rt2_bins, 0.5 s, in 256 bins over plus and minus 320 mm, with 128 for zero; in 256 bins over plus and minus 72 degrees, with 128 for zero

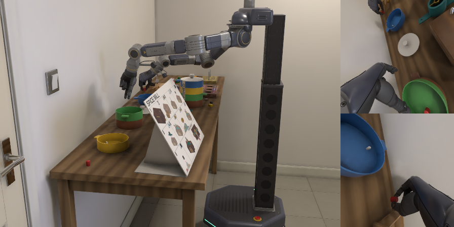R 686 -165 54, 26 -39 -89, 83 56 0, 2, tips 15 33 124, 17 55 126, 6 44 67, -9 40 59, -21 40 53. L 632 372 140, 14 40 -91, -36 87 33, 96, tips 15 12 123, 24 -105 125, 7 -106 125, -10 -40 66, -22 -39 59. Base. Camera 87 2171 596, 17 -94 -28, -98 -18 0

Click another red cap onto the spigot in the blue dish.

0 118 173 141 128 127 188 255 128 128 128 128 128 128 128 128 127 128 128 127 128 128 128 128 128 128 128 128 128 0 128 128 128 128 128 128 128 128 128 128 128 128 128 128 128 128 128 128
